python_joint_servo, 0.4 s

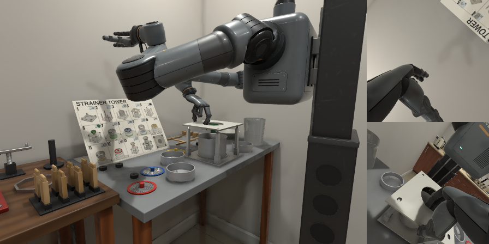R joints 60 46 -59 108 113 -103 -100, 409 -76 159, -2 2 -100, -100 8 2, 46, tips 17 11 124, 26 73 125, 6 74 125, -14 43 56. L joints 39 58 -28 123 -5 -59 -20, 652 231 512, 81 59 4, -59 81 -7, 96, tips 17 13 122, 29 -106 123, 6 -107 125, -18 -107 121. Torso joints 673. Base. Camera -131 775 312, 60 -79 -15, -80 -60 0
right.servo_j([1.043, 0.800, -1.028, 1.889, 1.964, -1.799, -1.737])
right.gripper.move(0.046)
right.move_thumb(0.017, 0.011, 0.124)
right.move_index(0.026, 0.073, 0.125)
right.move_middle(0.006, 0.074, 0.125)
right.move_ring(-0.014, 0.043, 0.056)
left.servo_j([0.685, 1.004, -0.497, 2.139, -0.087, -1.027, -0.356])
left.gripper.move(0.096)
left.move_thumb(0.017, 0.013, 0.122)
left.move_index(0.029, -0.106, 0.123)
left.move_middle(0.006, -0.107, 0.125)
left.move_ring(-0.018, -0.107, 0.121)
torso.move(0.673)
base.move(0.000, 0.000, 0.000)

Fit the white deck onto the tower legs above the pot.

right.servo_j([1.027, 0.794, -1.038, 1.879, 1.946, -1.789, -1.751])
right.gripper.move(0.031)
right.move_thumb(0.022, 0.055, 0.111)
right.move_index(0.024, 0.049, 0.118)
right.move_middle(0.006, 0.053, 0.116)
right.move_ring(-0.013, 0.043, 0.057)
left.servo_j([0.684, 1.004, -0.496, 2.140, -0.087, -1.027, -0.356])
